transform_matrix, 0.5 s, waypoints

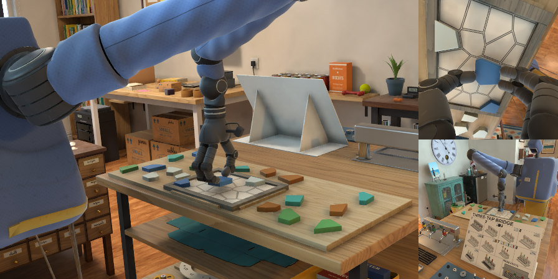R 548 -164 893, -2 -1 -100, -95 -32 2, 43, tips 0 -35 160, 15 31 160, -15 31 160. Camera -273 -1321 1341, 55 80 -23, 81 -58 -6
matrix: 0.320 -0.947 -0.017 0.548 -0.947 -0.320 -0.009 -0.164 0.003 0.019 -1.000 0.893; gripper: 0.043; thumb: 0.000 -0.035 0.160; index: 0.015 0.031 0.160; middle: -0.015 0.031 0.160

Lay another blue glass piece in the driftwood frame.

matrix: 0.319 -0.948 -0.018 0.546 -0.948 -0.319 -0.009 -0.163 0.003 0.020 -1.000 0.879; gripper: 0.028; thumb: 0.000 -0.029 0.158; index: 0.015 0.027 0.159; middle: -0.015 0.028 0.159
